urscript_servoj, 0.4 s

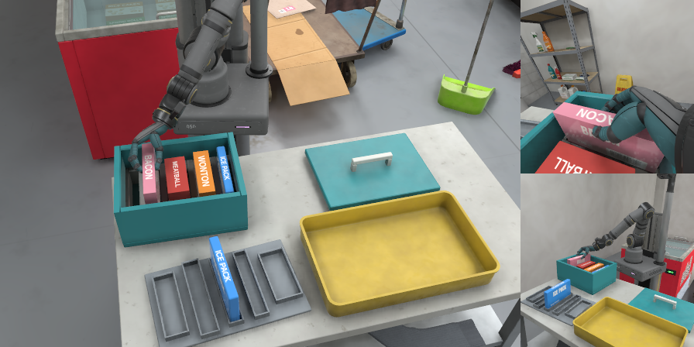R joints 100 -27 89 142 11 -16 88, 481 -104 144, 77 15 -62, 19 -98 -1, 25, tips 13 20 104, 18 58 105, 3 59 105. Torso joints 516. Base. Camera 1433 187 1072, -71 -1 -71, -1 100 0
servoj([1.7464, -0.4784, 1.5553, 2.4832, 0.1978, -0.2736, 1.5375])
rq_move(175)
set_thumb([0.013, 0.020, 0.104])
set_index([0.018, 0.058, 0.105])
set_middle([0.003, 0.059, 0.105])
set_torso([0.516])
set_base([0.000, 0.000, 0.0000])

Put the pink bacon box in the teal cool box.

servoj([1.9191, -0.5105, 1.7488, 2.4619, 0.2134, -0.3063, 1.5537])
rq_move(222)
set_thumb([0.015, 0.032, 0.102])
set_index([0.017, 0.049, 0.103])
set_middle([0.004, 0.056, 0.104])
set_base([0.000, 0.000, -0.0001])
